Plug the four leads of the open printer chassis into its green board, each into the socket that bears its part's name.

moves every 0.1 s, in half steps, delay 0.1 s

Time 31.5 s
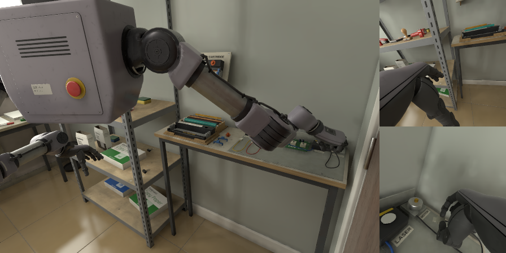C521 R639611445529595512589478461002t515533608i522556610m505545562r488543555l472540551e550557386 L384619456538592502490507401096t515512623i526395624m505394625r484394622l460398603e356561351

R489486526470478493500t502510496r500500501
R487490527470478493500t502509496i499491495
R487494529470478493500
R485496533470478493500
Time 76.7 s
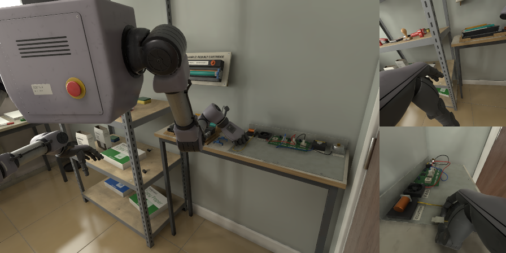C521 R558623501533586538566508425005t515528609i522554609m505543574r489540566l473538560e495580427 L384619456538592502490507401096t515512623i526395624m505394625r484394622l460398603e356561351

Rt501512496i499493496m500500497r500500497l500500497
Rt501514494i499490494
Rm500500497r500500497l500500498
Rt502513495m500500497r500500497l500500498
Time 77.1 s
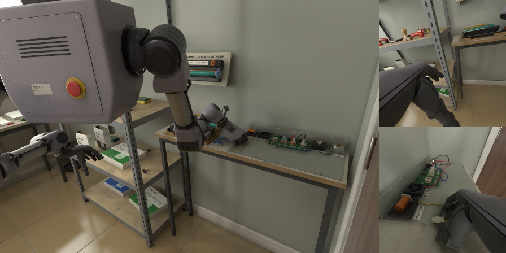C521 R558623502533586538566508425003t515530608i522554609m505543572r489540564l473538557e495580427 L384619456538592502490507401096t515512623i526395624m505394625r484394622l460398603e356561351

Rm500500497r500500497l500500498
Rm500500497r500500497l500500498
hold
Rt502515494i499488493m500500497r500501497l500501498
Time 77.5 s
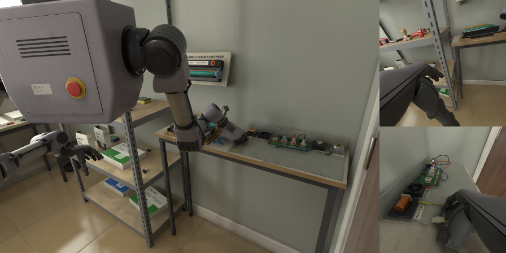C521 R558623502533586538566508425003t515531609i522554609m505543568r489540560l473538555e495580427 L384619456538592502490507401096t515512623i526395624m505394625r484394622l460398603e356561351

R500500497t504521490i499483489m500500497l500501498
R500496497t504522489i499483488m500500497r500501498l500501498
R500490497497500500500i499482487m500501498r500501498l500501498
R503482498494498499500t504522488
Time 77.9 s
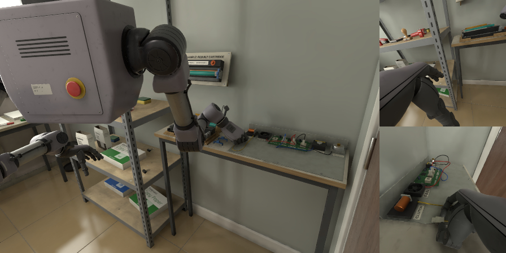C521 R557623502533587538566508425003t515531609i521554610m505543564r488541557l473539552e495580427 L384619456538592502490507401096t515512623i526395624m505394625r484394622l460398603e356561351

R509476498489492498500t504520490i499483488m500501499r500501499l500501499
R513476501480486497500t503516493i499487492m500501499r500501499l500501499
R514476499475482496500t502511495i499491494m500501498r500501499
R516476498471480494500m500501499
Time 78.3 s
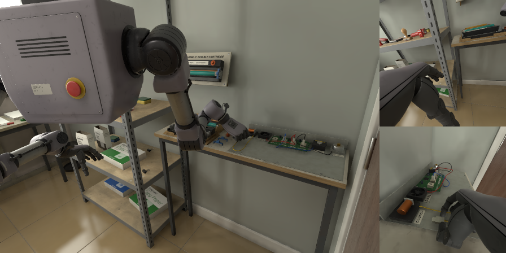C521 R559618501532590531571499430003t514532609i522554610m505545563r488543555l472540551e496579428 L384619456538592502490507401096t515512623i526395624m505394625r484394622l460398603e356561351

R516478498471478494500
R518478497471478494500
R519478499471480494500
R519478499471480494500
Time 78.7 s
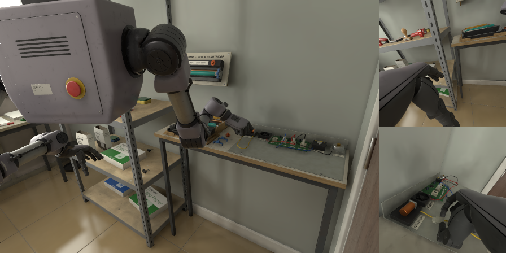C521 R563613500532594515581482444003t514532609i522555610m505546562r488543555l472540551e498578430 L384619456538592502490507401096t515512623i526395624m505394625r484394622l460398603e356561351

R519480499471478494500
R520484497470478493500
R525490497470478493500
R530492497471478494500
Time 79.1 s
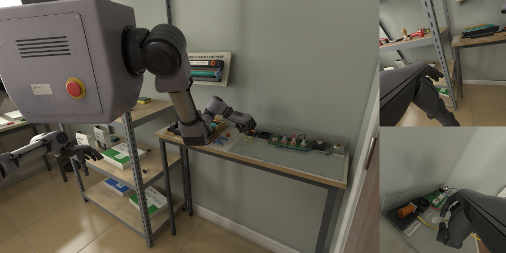C521 R568609499535594499587467464003t514532609i522555610m505546562r488543555l472540551e500577432 L384619456538592502490507401096t515512623i526395624m505394625r484394622l460398603e356561351

R535494497471478494500
R533494498471480494500
R532496496471480494500
R532496496471478494500
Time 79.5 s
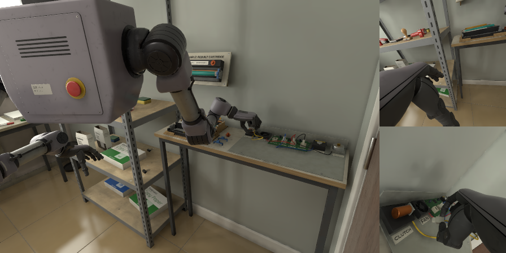C521 R575608498540590484590458487003t514532609i522555610m505546562r488543555l472540551e504576432 L384619456538592502490507401096t515512623i526395624m505394625r484394622l460398603e356561351

R534496495471478494500
R532496496471478494500t503512495i499490494r500500501
R532496496471478494500t503511495
R532498496471478494500
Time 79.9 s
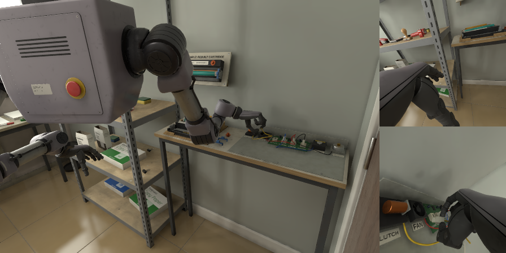C521 R582607496548583472588454512003t514532609i522555610m505546562r488543555l472540551e508575431 L384619456538592502490507401096t515512623i526395624m505394625r484394622l460398603e356561351

R534498495471478494500
R534496495472480493500
R531496495472480493500
R531498495471478494500
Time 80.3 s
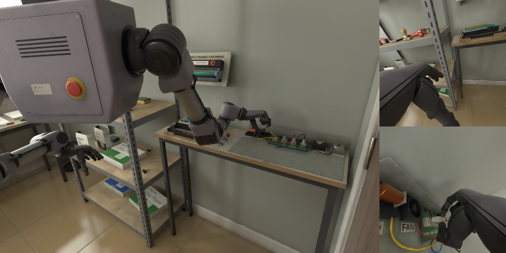C521 R590606495556574463582455535003t514531609i522555610m505546562r488543556l472541551e511575429 L384619456538592502490507401096t515512623i526395624m505394625r484394622l460398603e356561351

R529500496469478495500
R525502497472478496500t503512495
R522506496472478496500t502511495
R520508497471478494500t503512495
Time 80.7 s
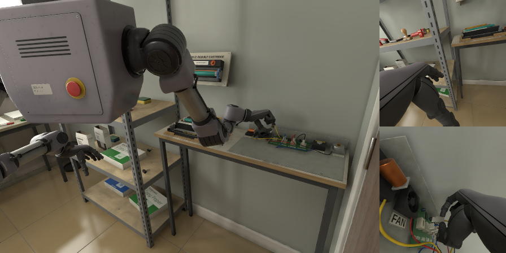C521 R596605494566562458573462558003t515532609i522555610m505546562r488543556l472540551e515575426 L384619456538592502490507401096t515512623i526395624m505394625r484394622l460398603e356561351

R519508499474480495500t502511495
R516512498476484495500
R510518497485488496500
R504520499492492499500
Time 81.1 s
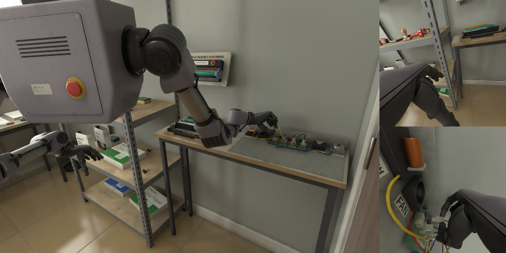C521 R600607493574551456563472573003t514532609i522555610m505546562r488543556l472540551e517575424 L384619456538592502490507401096t515512623i526395624m505394625r484394622l460398603e356561351

R502518499
R501510502
R501504502
R500502500
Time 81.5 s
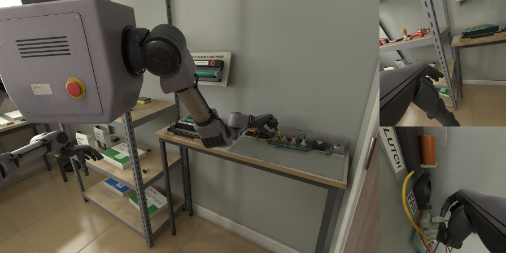C521 R601610493575550457561474575003t514532609i522555610m505546562r488543556l472540551e517575424 L384619456538592502490507401096t515512623i526395624m505394625r484394622l460398603e356561351

hold
hold
R497504500502500499500
R497506500502500496500
R497508500502500496500
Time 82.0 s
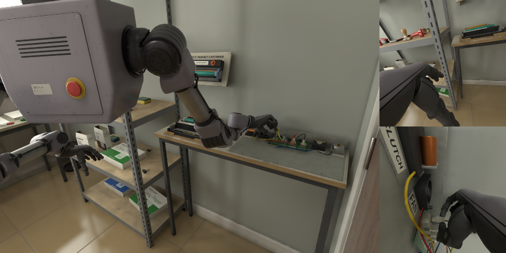C521 R601611493575550457561473575003t514532609i522555610m505546562r488543556l472540551e517575424 L384619456538592502490507401096t515512623i526395624m505394625r484394622l460398603e356561351

R500506500502500499500
R500508500
R502508499
R498510497503500500500
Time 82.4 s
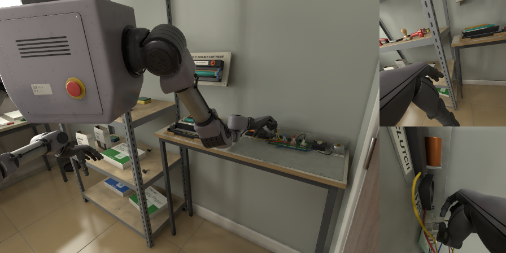C521 R601612493576549457560472575003t514532609i522555610m505546562r488543556l472541551e517575424 L384619456538592502490507401096t515512623i526395624m505394625r484394622l460398603e356561351

R498510494506500501500t504513495i499488493
Rt504515493i499487491m500499501
Rt505516492i499485489
Rt505518491i499483488
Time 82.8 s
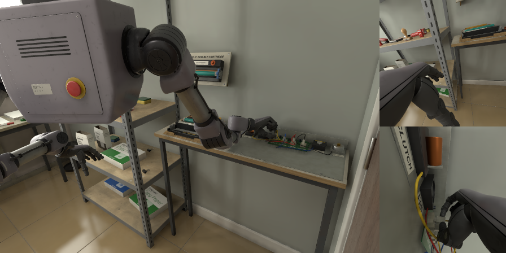C521 R601613493576551459560470574003t514532608i522555610m505545562r488543556l472541551e517576423 L384619456538592502490507401096t515512623i526395624m505394625r484394622l460398603e356561351

Rt506520490i499482486
Rt506521490i499481486
hold
Rt505521489
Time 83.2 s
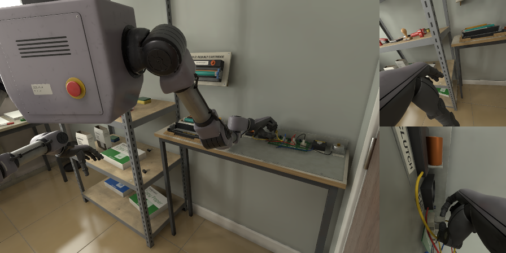C521 R600613493576551459560470574002t514532609i522555610m505545563r488543556l472540551e517576423 L384619456538592502490507401096t515512623i526395624m505394625r484394622l460398603e356561351

hold
hold
hold
hold
R499506498503500500500
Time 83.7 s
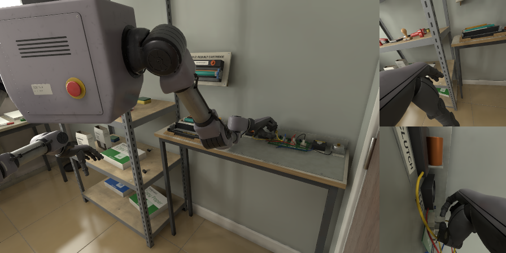C521 R600613493576551459560470574002t513532609i522555610m505545563r488543556l472540551e517576423 L384619456538592502490507401096t515512623i526395624m505394625r484394622l460398603e356561351

R498510497
R496512495504500502500
R495514496504500502500
hold
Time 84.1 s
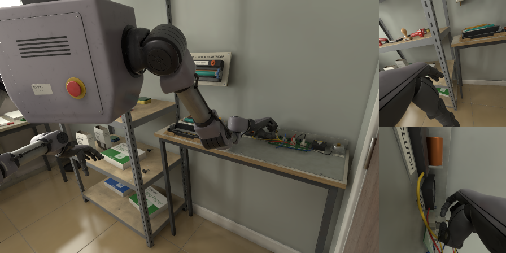C521 R600614493575552460561468573002t513533608i522555610m505545563r488543556l472541551e517576423 L384619456538592502490507401096t515512623i526395624m505394625r484394622l460398603e356561351

hold
hold
hold
hold
hold
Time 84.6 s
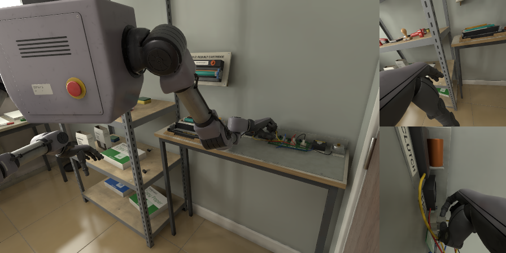C521 R600615493575552460561468573002t512533608i522555610m505545563r488543556l472540551e516576423 L384619456538592503490507401096t515512623i526395624m505394625r484394622l460398603e356561351

hold
hold
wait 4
R498504497
R499502498t505517492i499485489m500500502r500499502l500499502
